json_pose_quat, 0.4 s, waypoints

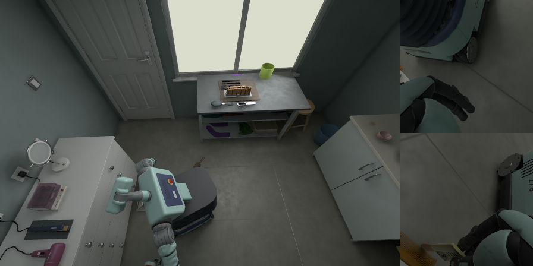R 234 -389 150, 32 -2 -95, -84 45 -29, 1, tips 13 32 105, 18 45 106, 3 46 105. L 362 343 350, 25 43 -87, 47 73 50, 30, tips 13 -18 104, 18 -60 105, 3 -61 105. Base. Camera -37 390 1996, -21 -53 -82, -91 42 -4
{"right": {"position": [0.234, -0.389, 0.150], "rotation": [0.133, -0.515, 0.842, -0.090], "gripper": 0.001, "thumb": [0.013, 0.032, 0.105], "index": [0.018, 0.045, 0.106], "middle": [0.003, 0.046, 0.105]}, "left": {"position": [0.362, 0.343, 0.350], "rotation": [0.059, 0.270, 0.928, 0.251], "gripper": 0.030, "thumb": [0.013, -0.018, 0.104], "index": [0.018, -0.060, 0.105], "middle": [0.003, -0.061, 0.105]}, "base": [0.000, 0.000, 0.000]}

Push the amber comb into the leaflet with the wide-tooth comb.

{"right": {"position": [0.221, -0.385, 0.150], "rotation": [0.154, -0.514, 0.837, -0.111], "gripper": 0.000, "thumb": [0.013, 0.043, 0.101], "index": [0.017, 0.037, 0.103], "middle": [0.004, 0.044, 0.104]}, "left": {"gripper": 0.031, "thumb": [0.013, -0.017, 0.104]}}
